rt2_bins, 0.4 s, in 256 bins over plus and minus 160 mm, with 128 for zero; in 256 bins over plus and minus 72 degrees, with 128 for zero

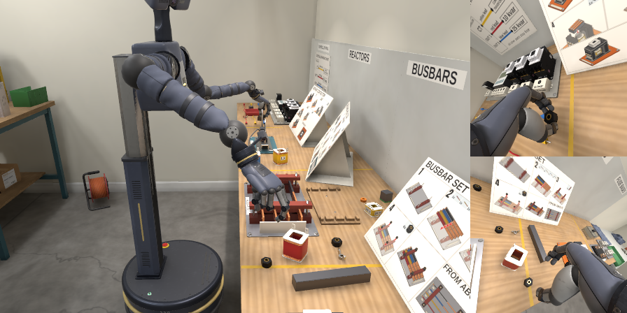R 430 -713 1011, 0 0 -100, 76 -65 0, 57, tips 15 11 124, 24 82 125, 6 83 125, -10 40 66, -22 39 59. L 528 660 925, 0 -1 -100, -84 -55 0, 22, tips 15 -28 124, 23 -65 125, 6 -65 125, -10 -43 56, -22 -42 51. Base. Camera 347 -1497 1464, 0 93 -36, 100 0 -1

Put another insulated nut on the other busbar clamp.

0 124 117 69 128 128 115 103 128 128 128 128 128 128 128 128 128 128 128 128 128 128 128 128 128 128 128 128 128 237 128 128 128 128 128 128 128 128 128 128 128 128 128 128 128 128 128 128
